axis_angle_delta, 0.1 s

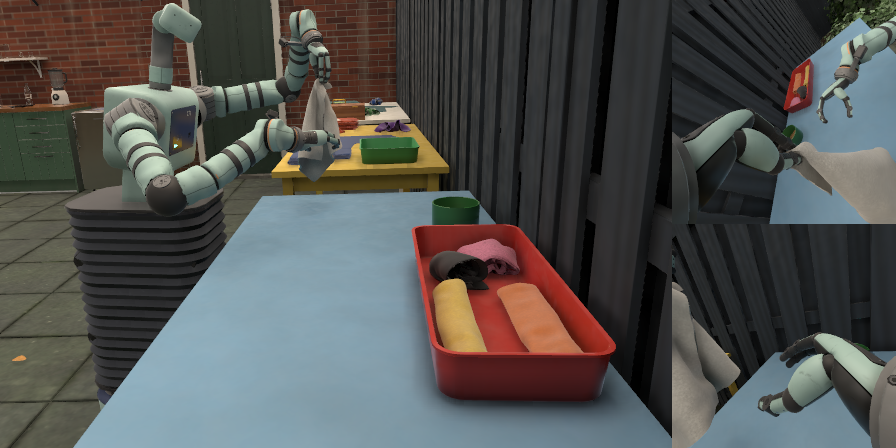R 549 -97 210, 2 89 -46, 98 7 17, 55, tips 13 5 104, 18 73 106, 3 73 106. L 536 67 381, 9 -10 -99, -61 78 -14, 0, tips 16 -29 105, 19 -42 106, 4 -41 105. Base. Camera 771 -1546 425, -12 95 -29, 99 12 -4

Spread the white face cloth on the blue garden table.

right position: 0.1 0.0 0.0; rotation: 0.06 0.12 0.99 0.5; gripper: 5.5; thumb: 0.0 0.0 0.0; index: 0.0 0.0 0.0; middle: 0.0 0.0 0.0
left position: 0.0 -0.1 0.1; rotation: 0.30 -0.43 -0.85 2.9; gripper: 0.0; thumb: -0.1 -2.3 -0.9; index: -0.3 1.6 -0.8; middle: 0.0 0.6 -0.4
